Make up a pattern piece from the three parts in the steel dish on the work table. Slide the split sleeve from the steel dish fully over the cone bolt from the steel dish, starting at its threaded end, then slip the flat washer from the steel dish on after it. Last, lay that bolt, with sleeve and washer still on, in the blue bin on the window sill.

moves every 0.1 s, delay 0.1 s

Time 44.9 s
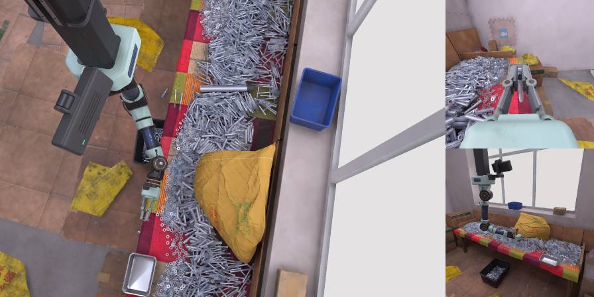C577 R422915278479500402402500521007e412888406

B456502500
B468501500
B482500500
hold
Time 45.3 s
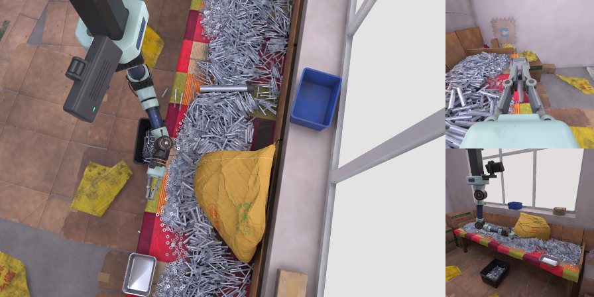C577 R426916295479500402402500521007e414888419

R499499497
hold
hold
hold
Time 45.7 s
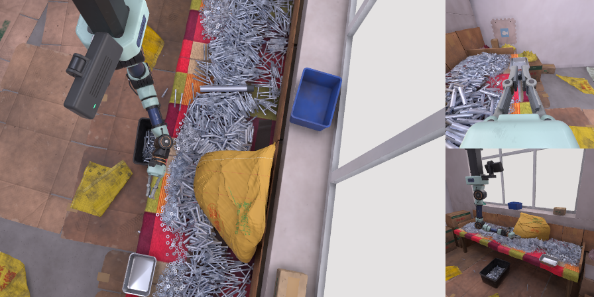C577 R425915295479500402402500521007e415888420

hold
hold
R508481489498502496500
R516462477497503491500
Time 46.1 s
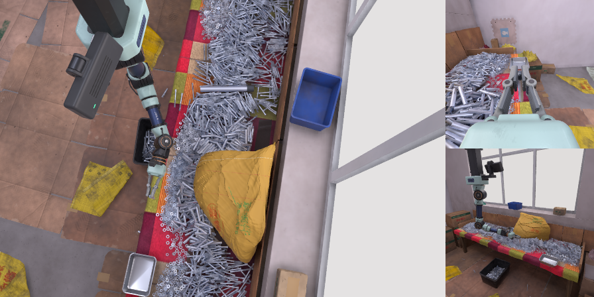C577 R426912295478499402402503522007e415888419

R522454470497504489500
R523456474497504489500
R525457477498503489500
R528458477499503489500
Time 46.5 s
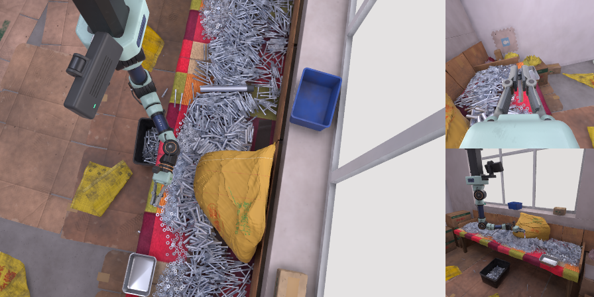C577 R435896284473499404405518526007e417889410

R531458478500503489500
R533460480501503489500
R535461483502502488500
R538463485503502488500
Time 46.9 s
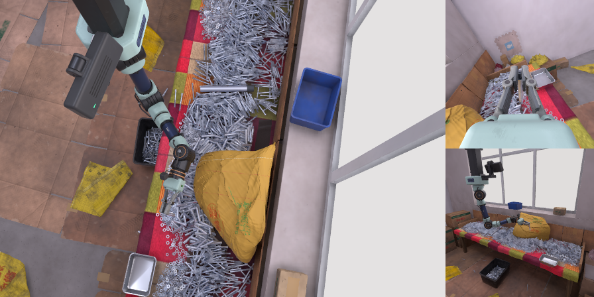C577 R449877275469505405411533531007e426888396

R540466488504502489500
R542467490505502489500
R544468492506501489500
R547469495507500489500
